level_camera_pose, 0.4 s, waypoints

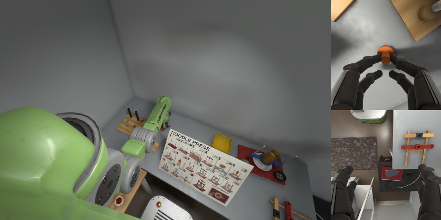R 576 606 -186, 0 100 0, 46 0 89, 126, tips 18 -74 147, 18 74 147, -18 74 147, -18 -74 147. L -9 826 538, 1 100 0, -42 0 91, 15, tips 18 15 147, 18 -16 147, -18 -14 147, -18 14 147. Base. Head 28 50. Camera 868, 0 77 64, 100 0 0
R644651203500600500546500589126t500500500i500500500m500500500r500500500 L498706384501600500458500591015t500500500i500500500m500500500r500500500 B500500500 E500500

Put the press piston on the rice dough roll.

L498705384501600500458500591000t500492496i500513494m500511495r500489495 E499500
